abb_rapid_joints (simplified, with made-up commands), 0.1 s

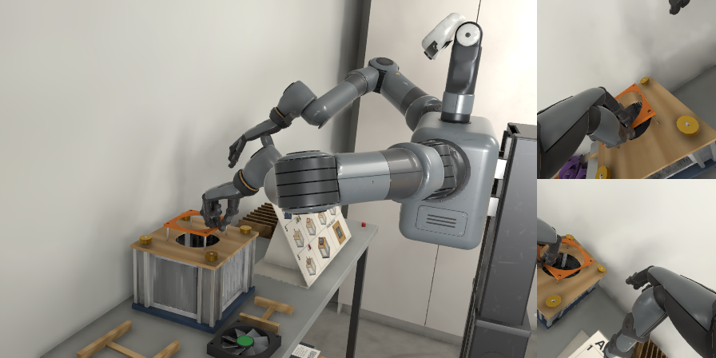R joints 104 72 -94 130 67 -63 82, 544 -75 324, 0 0 -100, 99 13 0, 96, tips 17 -16 120, 29 109 122, 6 111 122, -18 111 119. L joints 70 77 -85 133 33 -62 91, 549 133 222, 13 -4 -99, -99 3 -13, 0, tips 17 -38 123, 24 -53 125, 6 -54 124, -14 -43 56. Torso joints 747. Base. Camera 61 1182 697, 32 -90 -29, -94 -35 6
T_ROB_R: MoveAbsJ [103.6,71.9,-94.1,130.1,66.5,-63.3,81.7], v10, fine, tool0;
T_ROB_R: g_MoveTo 96.0;
T_ROB_R: Set_thumb [17.0,-16.3,120.0];
T_ROB_R: Set_index [29.4,109.1,122.2];
T_ROB_R: Set_middle [5.6,110.6,122.5];
T_ROB_R: Set_ring [-18.4,110.8,118.7];
T_ROB_L: MoveAbsJ [70.2,76.9,-84.5,133.2,32.5,-62.0,90.5], v10, fine, tool0;
T_ROB_L: g_MoveTo 0.0;
T_ROB_L: Set_thumb [16.8,-38.3,123.5];
T_ROB_L: Set_index [24.0,-52.7,125.2];
T_ROB_L: Set_middle [5.6,-53.8,124.1];
T_ROB_L: Set_ring [-13.6,-42.9,56.1];
Set_torso [746.8];
Set_base [0.0,0.0,0.0];

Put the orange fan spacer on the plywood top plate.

T_ROB_R: MoveAbsJ [103.6,71.8,-94.1,130.0,66.6,-63.3,81.7], v10, fine, tool0;
T_ROB_R: Set_thumb [17.5,-16.0,119.5];
T_ROB_R: Set_index [30.0,111.2,120.7];
T_ROB_R: Set_middle [5.6,111.0,122.1];
T_ROB_R: Set_ring [-18.3,110.0,119.4];
T_ROB_L: MoveAbsJ [69.2,76.5,-84.9,132.6,31.2,-61.5,90.9], v40, fine, tool0;
T_ROB_L: Set_thumb [20.9,-58.4,115.4];
T_ROB_L: Set_index [23.0,-38.9,119.3];
T_ROB_L: Set_middle [5.6,-45.5,119.9];
T_ROB_L: Set_ring [-13.4,-43.0,56.1];
